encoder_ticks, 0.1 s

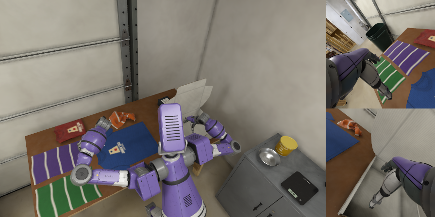R joints -8 64 54 138 69 -81 26, 366 -371 186, 0 0 -100, 100 0 0, 96, tips 15 -12 123, 21 106 124, 4 106 125, -13 107 122. L joints 169 67 -119 116 80 -115 110, 431 379 332, 0 0 -100, -27 -96 0, 96, tips 15 12 123, 21 -106 124, 4 -106 125, -13 -107 122. Torso joints 404. Base. Camera -371 402 1390, 59 -40 -70, -50 -87 8
1953,2779,2660,3615,2835,1125,2341,96,15,-12,123,21,106,124,4,106,125,-13,107,122,3972,2811,699,3370,2956,737,3299,96,15,12,123,21,-106,124,4,-106,125,-13,-107,122,404,0,0,2048

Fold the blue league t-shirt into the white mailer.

1953,2776,2662,3614,2836,1125,2338,96,15,-12,123,21,106,124,4,106,125,-13,107,122,3973,2810,699,3372,2958,735,3301,96,15,12,123,21,-106,124,4,-106,125,-13,-107,122,404,10,30,2050
